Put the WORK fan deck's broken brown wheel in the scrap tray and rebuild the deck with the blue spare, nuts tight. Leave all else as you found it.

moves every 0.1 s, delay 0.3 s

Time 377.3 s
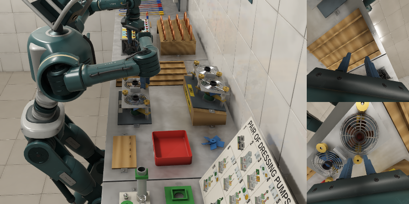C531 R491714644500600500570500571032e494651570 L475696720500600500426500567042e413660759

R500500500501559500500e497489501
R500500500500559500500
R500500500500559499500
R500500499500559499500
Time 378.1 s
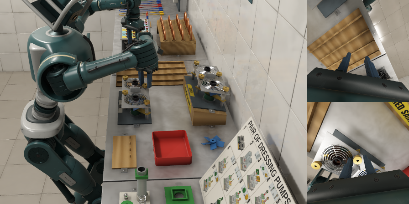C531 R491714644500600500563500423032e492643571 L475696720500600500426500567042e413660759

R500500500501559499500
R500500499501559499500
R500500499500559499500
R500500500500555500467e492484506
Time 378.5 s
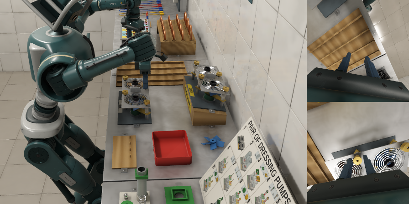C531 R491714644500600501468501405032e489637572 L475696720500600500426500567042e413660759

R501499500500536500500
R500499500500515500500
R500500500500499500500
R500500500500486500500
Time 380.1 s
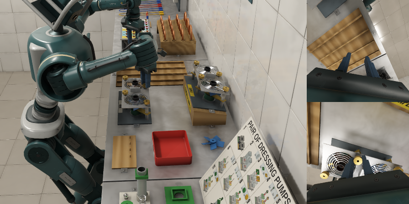C531 R491714644500600501580501439025e493645570 L475696720500600500426500567042e413659759

R500499498499441501500
R500499498498441500500
R501499498498441500500
R501499498498441501500
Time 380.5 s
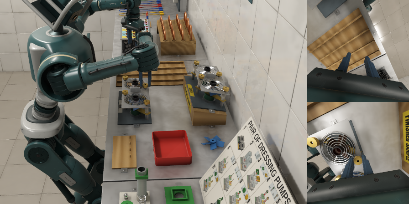C531 R491714644500600501599500514025e494649570 L475696720500600500426500567042e413660759

R502499498499441501500e501504499
R502499499499441501500
R502498499499441500500
R502497500499441500500
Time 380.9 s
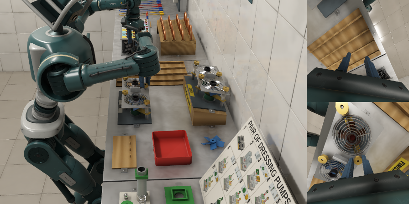C531 R491714644500600501551499586025e494653569 L475696720500600500426500567042e413659759

R502496500499441500500
R502497501499441500500
R501498501499441500500
R501497501500445500500
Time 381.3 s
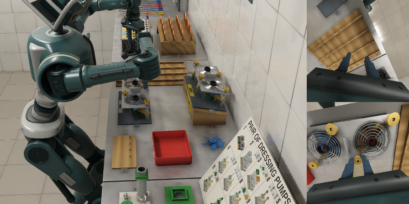C531 R491713644499600501465499593025e495656569 L475696720500600500426500567042e413659759

R501498501500466500500
hold
hold
R501500502501500500500
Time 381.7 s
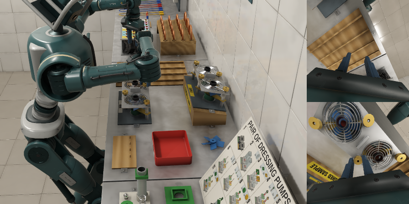C531 R491712643499600500407499538025e495658569 L475696720500600500426500567042e413659759

hold
hold
R501491501501503499500
R502483502501506499500
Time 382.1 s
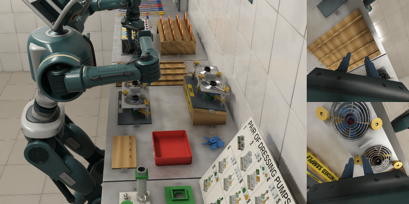C531 R491712643499600500406499533025e495658569 L475696720500600500426500567042e413659759

R509484506500512500500
R518491513500518500500
R530498521500525500500
R538504525500532499500e497497527
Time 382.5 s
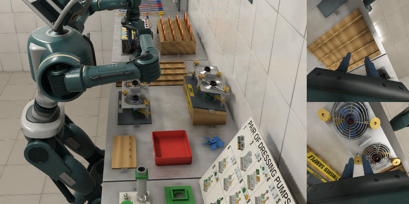C531 R493707645500600501409500542025e495655570 L475696720500600500426500567042e413659759

R536520524501540499500
R529537519501545498500
R517548511501542499500
R506548504501534499500
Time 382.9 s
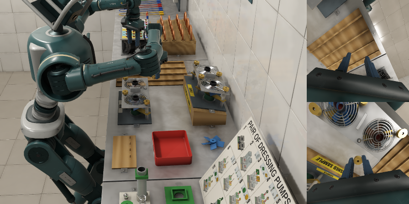C531 R505708653499600500432500574025e494656581 L475696720500600500426500567042e413659759

R500539501501525499500
R499527500500516499500
R499518500500508500500
R500511500500503500500
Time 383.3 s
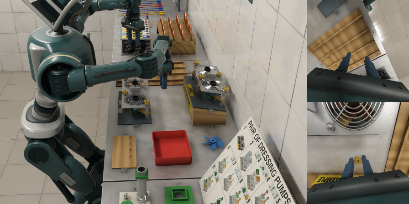C531 R512728657500600500484500599025e494665585 L475696720500600500426500567042e413659759

R500508500
R500507500
hold
hold
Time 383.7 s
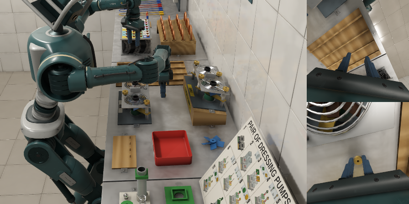C531 R512735657500600500495500600025e494668586 L475696720500600500426500567042e413659759

hold
R500503500500500500510
R500503500500500500509
hold
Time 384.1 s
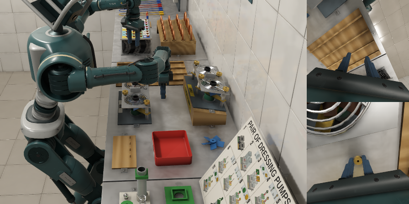C531 R511736657500600500495500600025e494668586 L475696720500600500426500567042e413659759

hold
R500495500500501500500
R500488500500505500500
R500480499500515500500
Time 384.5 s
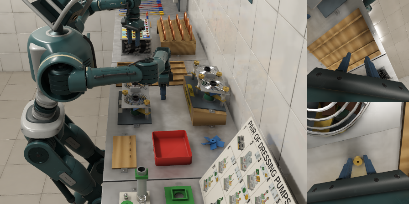C531 R511736657500600500495500600034e494669586 L475696720500600500426500567042e413659759

R500474499501530500500
R500469500501543500500
R500465500500551499500
R498463501500556499500
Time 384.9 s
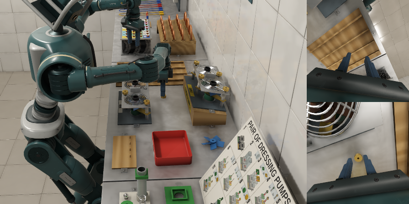C531 R511728657500600501520499598034e494665585 L475696720500600500426500567042e413659759

R495466501501557499500
R490472502501558499500e496477500
R484479503501558500500e496480501
R476487505501557500500e496484502
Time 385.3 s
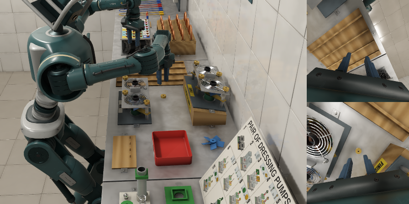C531 R510713658501600501585499553034e493655585 L475696720500600500426500567042e413659759

R470494506501556499500e495484503
R466498507500555499500
R465500507501555500500
R464501508501556500500
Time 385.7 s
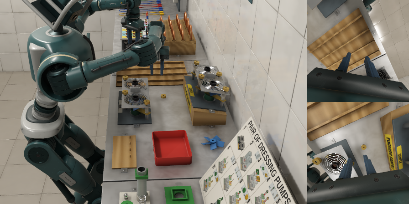C531 R498706660501600501592500460034e491647585 L475696720500600500426500567042e413659759

R463501508501557500500
R463501508501556499500
R465501507501554499500
R469501506500548500500
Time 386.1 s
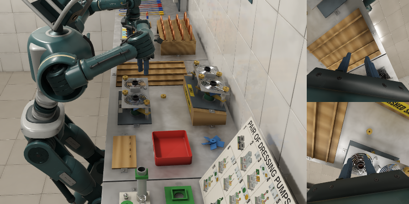C531 R484706663500600501541501409034e488641589 L475696720500600500426500567042e413660759

R476501505500538500500e488484511
R483500504501527500500
R490500502501516500500
R495500501500509500500
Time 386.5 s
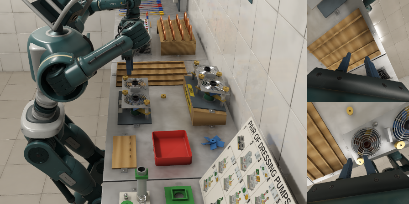C531 R471707666500600500472500404034e483633594 L475696720500600500426500567042e413659759

R497500501500504500500
R498500500500502500500
hold
hold
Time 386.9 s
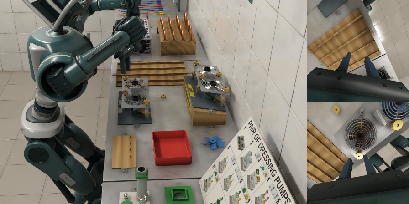C531 R467707666501600501456501410034e481631596 L475696720500600500426500567042e413659759

R500503500500508500500
R500506500500518500500
R499509499500526500500
R499512499501529500500
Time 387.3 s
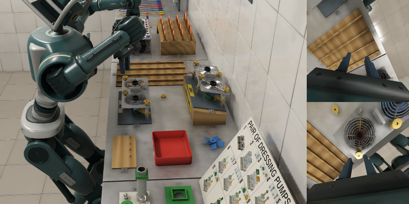C531 R467708666500600500448501415034e481631596 L475696720500600500426500567042e413659759

R500513499501520500500
R500513499500509500500
R500510500500503500500
R500505500500501500466
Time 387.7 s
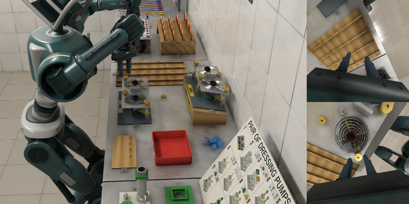C531 R467712666500600501423500436034e479630597 L475696720500600500426500567042e413659759

R500502500
hold
hold
hold
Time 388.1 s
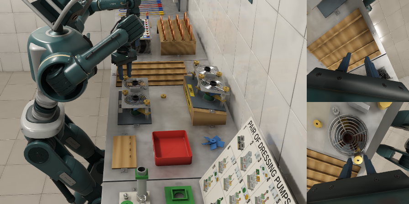C531 R467715666500600500421500438025e479631598 L475696720500600500426500567042e413659759

hold
R501500500500494500500
R501500501500485500500
R500500501500467500500
R500500501499450501500
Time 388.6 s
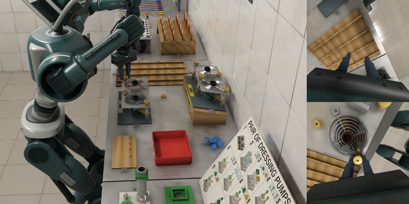C531 R467715666500600500425500434024e480631598 L475696720500600500426500567042e413659759

R500500501499441501500
R501500502499440501500
R501499502499440501500
R500499503499440501500
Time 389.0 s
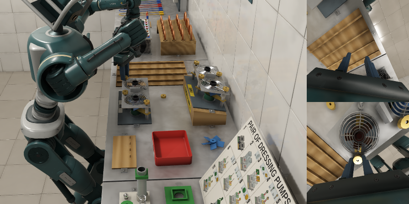C531 R467715665500600500479500402024e483636597 L475696720500600500426500567042e413659759

R500499503500440501500
R500499504500440501500
R500499504500440500500
R500499504501440501500
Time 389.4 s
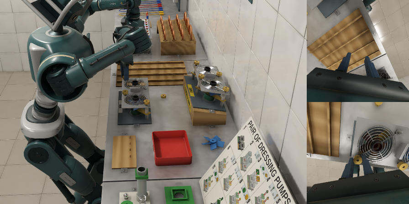C531 R467715665499600500563500422024e486643596 L475696720500600500426500567042e413659759

R499499505501440501500
R499499505500440501500
R499499504500440501500
R498499504500440501500
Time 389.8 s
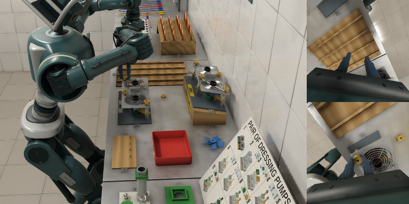C531 R467715665500600499599500511023e488648595 L475696720500600500426500567042e413659759

R498499504500440502500
R498499504500440502500
R498499504500440502500
R498499504500440502500
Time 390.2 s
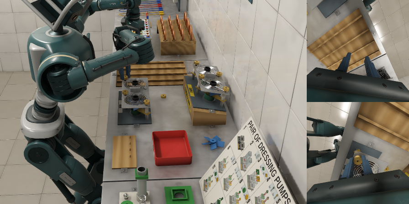C531 R467715665501600500553500585023e489652595 L475696720500600500426500567042e413659759

R498499504499440502500
R498499504499439501500
R498499504500440501500
R498499504500440501500
